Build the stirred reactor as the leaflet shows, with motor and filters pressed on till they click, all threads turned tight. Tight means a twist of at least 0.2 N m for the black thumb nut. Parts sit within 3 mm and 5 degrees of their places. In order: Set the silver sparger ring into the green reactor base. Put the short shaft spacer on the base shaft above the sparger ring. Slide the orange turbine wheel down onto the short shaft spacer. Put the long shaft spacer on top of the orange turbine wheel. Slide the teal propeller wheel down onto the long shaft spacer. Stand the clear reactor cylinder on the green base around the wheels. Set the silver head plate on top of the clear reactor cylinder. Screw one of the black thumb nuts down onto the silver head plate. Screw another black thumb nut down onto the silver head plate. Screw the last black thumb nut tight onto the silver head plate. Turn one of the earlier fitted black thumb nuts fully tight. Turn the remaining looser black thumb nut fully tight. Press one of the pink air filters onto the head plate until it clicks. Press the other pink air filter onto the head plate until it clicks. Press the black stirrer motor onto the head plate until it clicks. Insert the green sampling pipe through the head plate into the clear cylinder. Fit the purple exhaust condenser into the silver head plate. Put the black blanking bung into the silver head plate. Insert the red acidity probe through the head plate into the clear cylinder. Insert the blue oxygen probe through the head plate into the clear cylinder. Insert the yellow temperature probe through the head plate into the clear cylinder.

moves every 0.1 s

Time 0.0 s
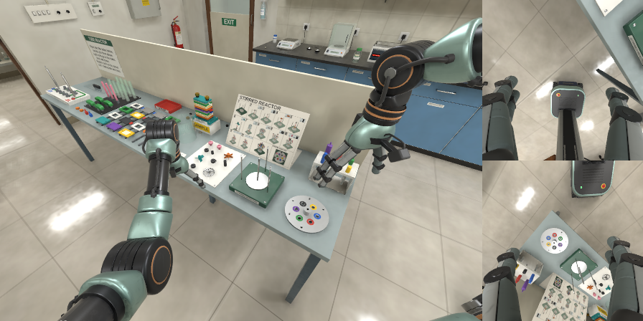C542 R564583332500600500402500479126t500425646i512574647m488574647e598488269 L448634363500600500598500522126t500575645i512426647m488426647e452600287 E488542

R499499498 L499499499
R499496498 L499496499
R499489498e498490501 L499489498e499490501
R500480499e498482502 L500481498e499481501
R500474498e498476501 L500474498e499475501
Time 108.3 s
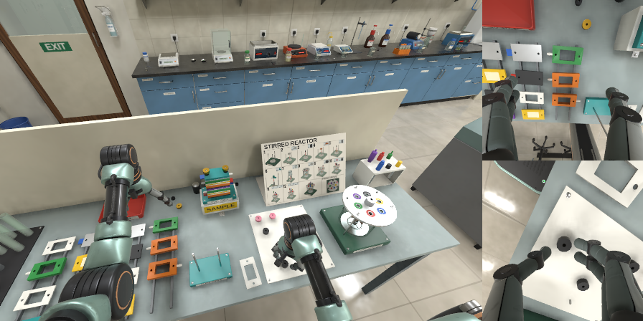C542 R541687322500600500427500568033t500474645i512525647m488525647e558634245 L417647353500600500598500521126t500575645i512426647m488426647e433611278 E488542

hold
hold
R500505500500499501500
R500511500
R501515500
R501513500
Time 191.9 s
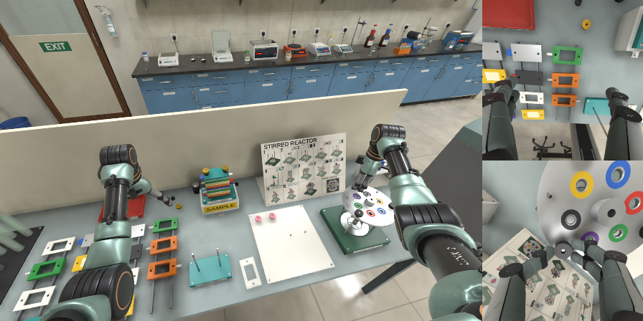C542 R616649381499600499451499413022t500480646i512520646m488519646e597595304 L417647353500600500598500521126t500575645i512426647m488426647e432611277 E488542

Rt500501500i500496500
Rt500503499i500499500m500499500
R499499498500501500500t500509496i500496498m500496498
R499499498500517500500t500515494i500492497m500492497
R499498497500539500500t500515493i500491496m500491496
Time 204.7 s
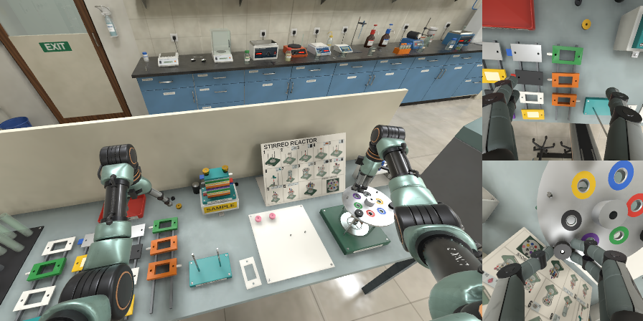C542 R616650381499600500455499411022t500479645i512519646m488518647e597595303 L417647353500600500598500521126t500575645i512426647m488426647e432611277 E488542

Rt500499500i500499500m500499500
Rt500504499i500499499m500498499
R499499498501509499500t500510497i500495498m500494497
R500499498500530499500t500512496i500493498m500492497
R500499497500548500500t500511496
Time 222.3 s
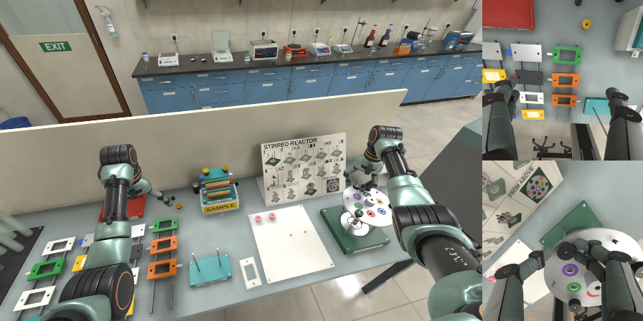C542 R615650381500600500590500456032t500476645i512526647m488524647e596596304 L417647353500600500598500521126t500575645i512426647m488426647e432611277 E488542

hold
Ri500498500
R499498498
hold
hold
R499492498500502500500
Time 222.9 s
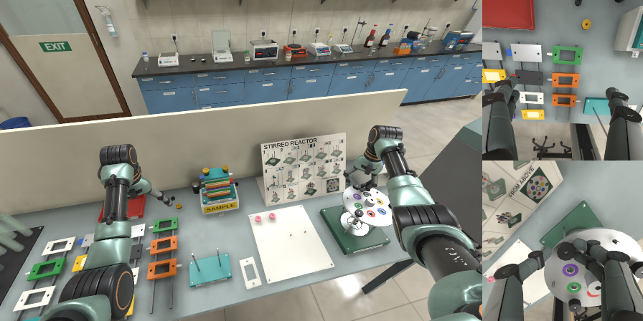C542 R615650381500600500590500456031t500475645i512524647m488524647e596596304 L417647353500600500598500521126t500575645i512426647m488426647e432611277 E488542

R499485497500500500500t500499500
R503481493500488500500i500501500
R508483488500473500500
R512487485500462500500
R513491484500456500500
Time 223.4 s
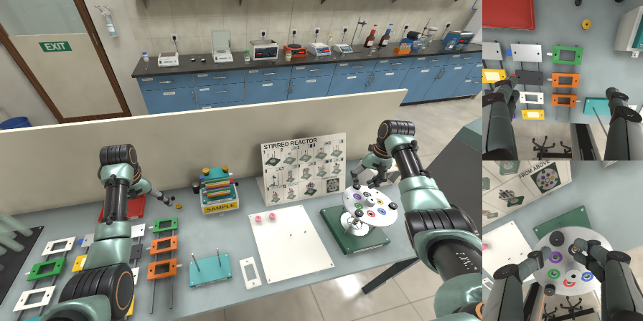C542 R619643377500600500600500495033t500474645i512525647m488524647e601595300 L417647353500600500598500521126t500575645i512426647m488426647e432611277 E488542

R514494483500453500500
R514495483500454500500
R514496483500453500500
R513497484500453500500
R514498483500452500500
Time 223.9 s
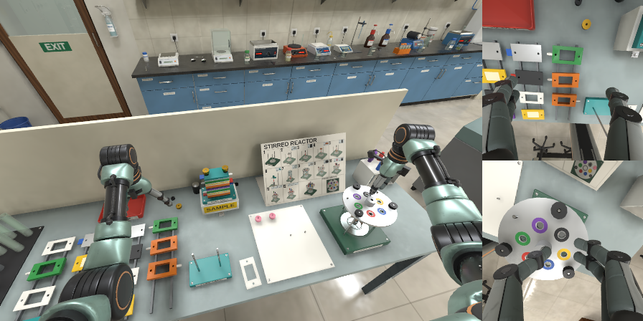C542 R626642370500600501571499570033t500474645i512525647m488524647e610594292 L417647353500600500598500521126t500575645i512426647m488426647e432611277 E488542

R514498483500452500500
R515499483500452500500
R514500483500453500500
R514502483500454500500
R513503483500454500500
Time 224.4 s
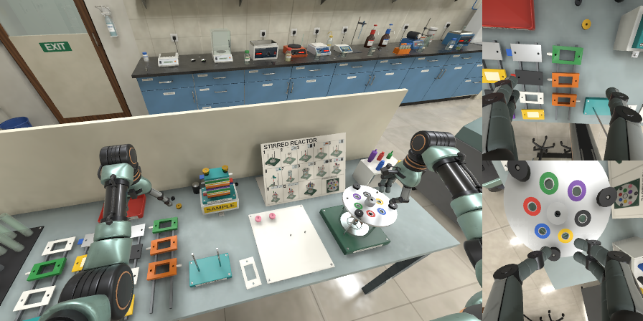C542 R634643362500600501496499600033t500474645i512525647m488524647e619590283 L417647353500600500598500521126t500575645i512426647m488426647e432611277 E488542

R513504484500456500500
R512504485500459500500
R509505489500469500500
R505505492500480499500
R501503495500491499500
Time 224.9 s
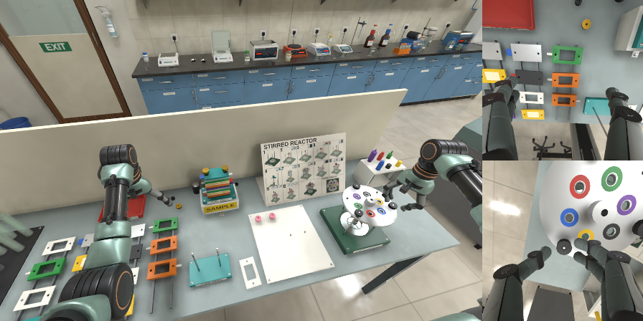C542 R639646356500600500443500582033t500474645i512525647m488524647e624587278 L417647353500600500598500521126t500575645i512426647m488426647e432611278 E488542

hold
hold
R500498499500500500500
hold
R499500498
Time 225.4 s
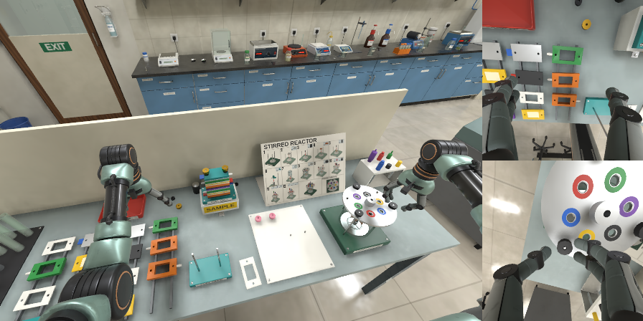C542 R639646356500600500442500582033t500474645i512525647m488524647e624587278 L417647353500600500598500521126t500575645i512426647m488426647e432611277 E488542

R499504499
R500508500
R501509500
R501507500500499500500t500507500i500492500m500492500
R500502500500498500500t500511500i500488500m500488500
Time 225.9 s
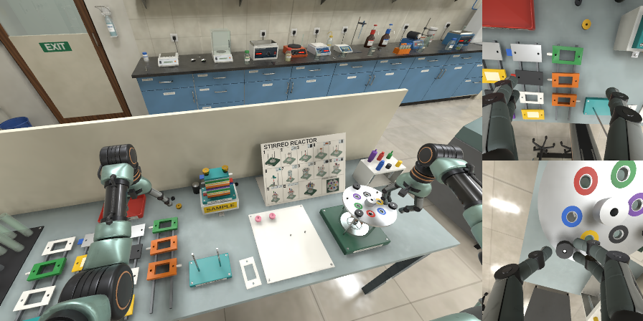C542 R640650357500600500442500581027t500477645i512522647m488521647e622589279 L417647353500600500598500521126t500575645i512426647m488426647e432611277 E488542

Rt500511500i500488500m500492500
R499498498500499500500t500505500i500494500m500499499
Rt500513494i500490495m500488495
Rt500527485i500478489m500476489
Rt500529483i500476488m500473488
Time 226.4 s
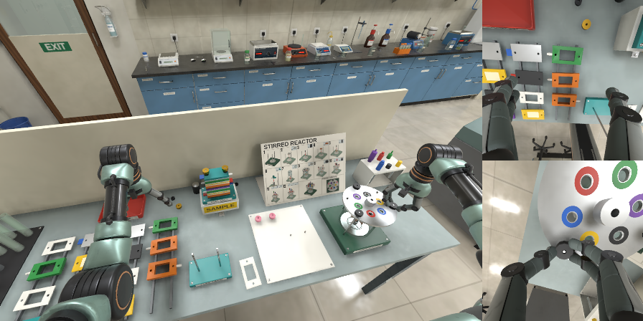C542 R640650357500600500441500581015t500484645i512516646m488516646e621590279 L417647353500600500598500521126t500575645i512426647m488426647e432611277 E488542

Rt500529483i500475488m500474488
Rt500534478i500471485m500471485
Rt500536476i500469483m500468483
Ri500468483
R500496498t500536475m500467482
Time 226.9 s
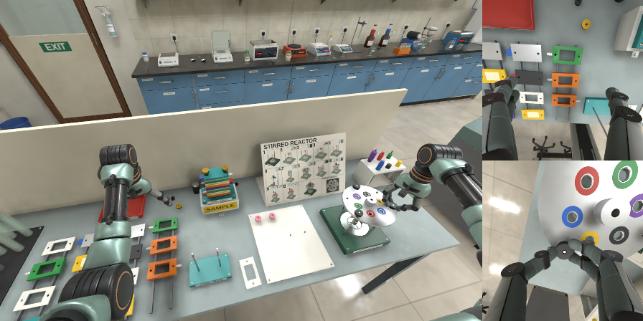C542 R640650357499600500441500581014t500485644i512516646m488515646e621590279 L417647353500600500598500521126t500575645i512426647m488426647e432611277 E488542

hold
Ri500468482
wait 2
R499496498500522500500
R499496498500545500500
R498496498500556499500
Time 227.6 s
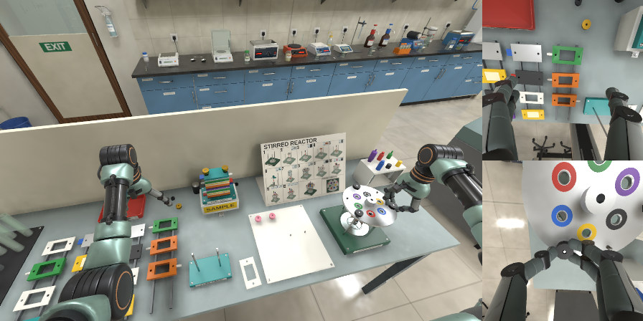C542 R640650357499600500477500597013t500485644i512516646m488515646e622590279 L417647353500600500598500521126t500575645i512426647m488426647e432611277 E488542

R498496499500556499500
R498496499500557500500
R499496499500557500500
R499496499500556500500
R499496500500556500500
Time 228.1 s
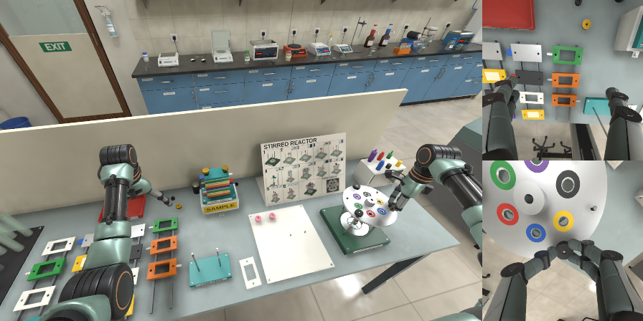C542 R639650357500600500569500573013t500485644i512516646m488515646e622590279 L417647353500600500598500521126t500575645i512426647m488426647e432611277 E488542

R499496500500548500500
R499495500500539500500
R500495500500534500500
R500496500500533500500
R500495499500533500500
